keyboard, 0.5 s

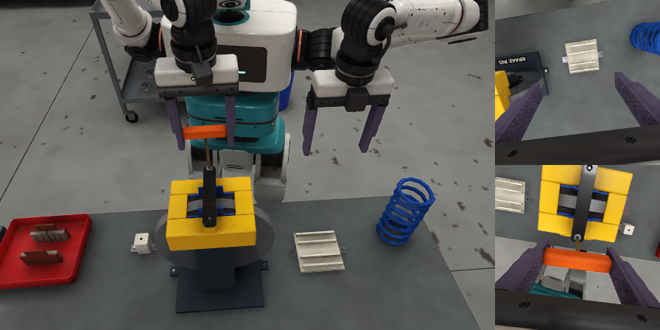R -81 439 479, 0 100 0, -100 0 -9, 83. L 179 474 498, 0 100 0, 100 0 7, 108. Base. Camera 1641, 0 73 69, 100 0 0

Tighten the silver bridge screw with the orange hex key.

R> e59 x10
